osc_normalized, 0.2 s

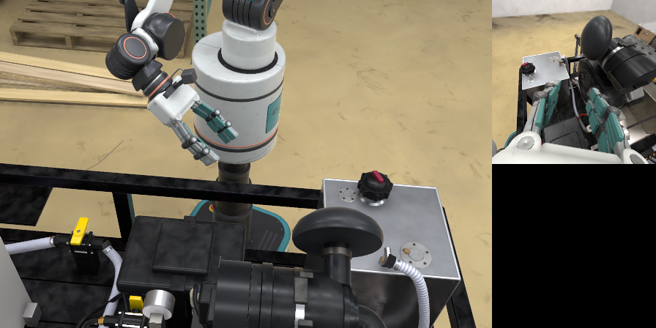R 185 -543 1299, 80 -2 -61, -13 -98 -15, 60. Camera 528 -1264 2039, -25 66 -71, 92 40 5

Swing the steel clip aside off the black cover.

[-0.058, -0.277, -0.085, -0.035, 0.121, -0.083, 0.01]
